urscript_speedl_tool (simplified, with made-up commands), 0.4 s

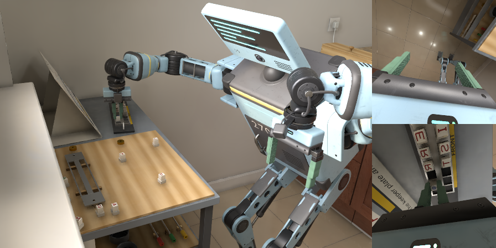R -266 655 1428, -1 100 -1, 97 1 25, 15. L 261 468 743, 0 100 0, -57 0 82, 110. Base. Camera 697, 1 43 90, 100 -3 0

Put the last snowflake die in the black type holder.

right: speedl(in_tool([0.000, 0.000, 0.000, 0.00, 0.00, 0.00]), a=5)
right: rq_move(186)
left: speedl(in_tool([0.000, 0.000, 0.000, 0.00, 0.00, 0.00]), a=5)
left: rq_move(0)
set_base([0.000, 0.000, 0.000])
